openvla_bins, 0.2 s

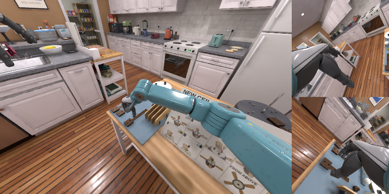R -92 86 560, 1 78 62, -70 -44 57, 60, tips 15 9 125, 21 84 126, 4 84 126. L -393 -148 306, -1 52 86, 5 86 -51, 96, tips 15 12 123, 21 -106 124, 4 -106 125. Base. Head 0 39. Camera 544, 0 -78 -63

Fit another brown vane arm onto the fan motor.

119 141 143 128 126 127 161 128 128 128 128 128 128 128 128 128 128 128 128 128 128 128 255 128 128 128 128 128 128 128 128 128 128 128 128 128 128
